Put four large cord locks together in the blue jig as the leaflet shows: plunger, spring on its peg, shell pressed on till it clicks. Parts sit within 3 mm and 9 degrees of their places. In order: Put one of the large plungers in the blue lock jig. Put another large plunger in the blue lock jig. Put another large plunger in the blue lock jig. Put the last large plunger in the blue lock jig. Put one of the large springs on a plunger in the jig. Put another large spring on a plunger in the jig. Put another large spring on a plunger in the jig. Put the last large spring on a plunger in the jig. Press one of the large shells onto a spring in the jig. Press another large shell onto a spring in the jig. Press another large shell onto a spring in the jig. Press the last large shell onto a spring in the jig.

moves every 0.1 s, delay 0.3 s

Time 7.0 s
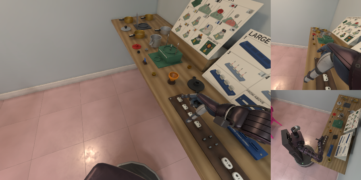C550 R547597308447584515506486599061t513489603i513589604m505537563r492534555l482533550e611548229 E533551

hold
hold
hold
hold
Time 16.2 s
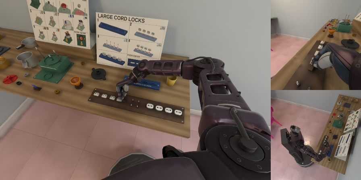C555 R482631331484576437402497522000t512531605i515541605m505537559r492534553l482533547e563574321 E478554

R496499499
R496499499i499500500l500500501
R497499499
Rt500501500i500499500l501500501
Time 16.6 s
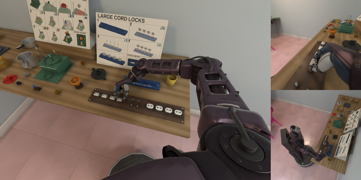C555 R481630331485576437402497520016t512519605i513559605m505537562r492534555l482533549e562574322 E478554

hold
hold
R500501499
R501503499
R500503499
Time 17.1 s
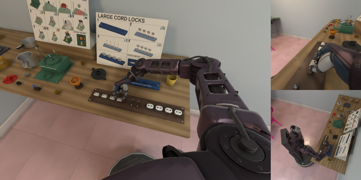C555 R480630331485576437402497520016t512519605i513559605m505537562r492534555l482533550e561574322 E478554

R499502499
R499501499
hold
R500500499
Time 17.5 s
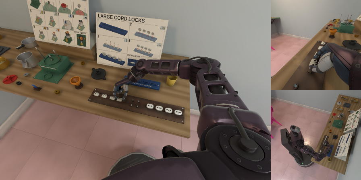C555 R481631331485576437402497520016t512519605i513559605m505537562r492534555l482533550e561575322 E478554

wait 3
Rt500505500i500495500
hold
Rt500505500i500495500
Rt500504500i500494500
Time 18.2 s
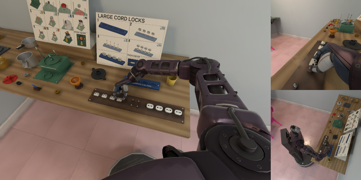C555 R480631331485576437402497520016t512520605i513559605m505537562r492534555l482533550e561575322 E478554

Rt500505500
Rt500505500i501494500
Rt500505500i500499500
Rt500502499i501496499
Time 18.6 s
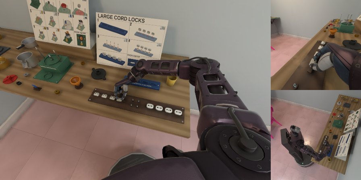C555 R480631331485576437402497520007t513525605i513553606m505537562r492534555l482533550e561575322 E478554

Rt500506498i501491497m500500499r500500499l500500499
Rt500510496i502487495m500500497r500500497l500500498
Rt500508498i501491497
Rt500506498i501494498m500500497l500500498
Rm500500497r500500498l500500498
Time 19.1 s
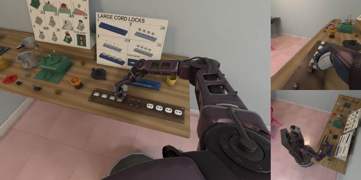C555 R480631331485576437402497520005t513527605i513551606m505537562r492534555l482533550e561575322 E478554

hold
Rr500501499l500501499
R499497499503500499500
R499492498508500498500
R500490499513500497500
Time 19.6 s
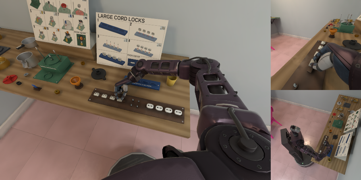C555 R481631331485576437402497520005t513526605i513551606m506537557r492534551l482533547e561575322 E478554

R501491501516500496500
R502492504517501495500e506476503
R503492507518501495500e505474503
R503492509519500496500
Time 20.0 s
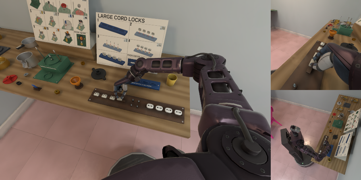C555 R481629332488585448402498520005t513526605i513551606m506537557r492534551l482534546e563571322 E478554

R504493510518500496500
R504493512518501495500
R505494513518501495500
R505494514518500496500
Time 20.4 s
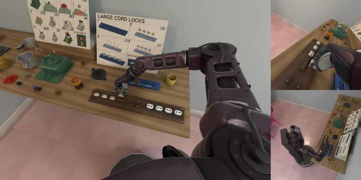C555 R482627336494596473402499520005t513526605i513551606m506537557r492534551l482534546e565562323 E478554

R505494515518500496500
R506496514518500495500
R506497515519500495500
R505498516519501496500
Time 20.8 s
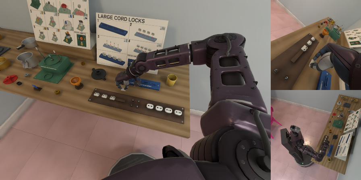C555 R485624343500600499402500521005t513526605i513551606m506537557r492534551l482534546e567554323 E478554

R505499515519501496500
R505500514518500495500e502505499
R505501514518500495500r500500499
R504503513519501496500
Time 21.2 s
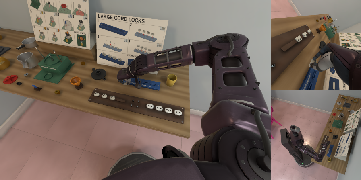C555 R488623351506596526402500522005t513526605i513551606m506537557r492534551l482534546e568554323 E478554

R504504511519501496500i501493498
R504505510519500496500
R503507508518500495500t500507498i501492498l500500499
R502509506517501496500t500506498i501493498
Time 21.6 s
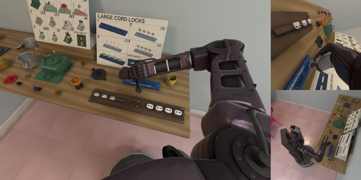C555 R490624358513585551403501523005t513526605i513551606m506537557r492534551l482534546e568558322 E478554

R501510504514501497500i501494498
R500508502509500498500
Rt500506499
hold
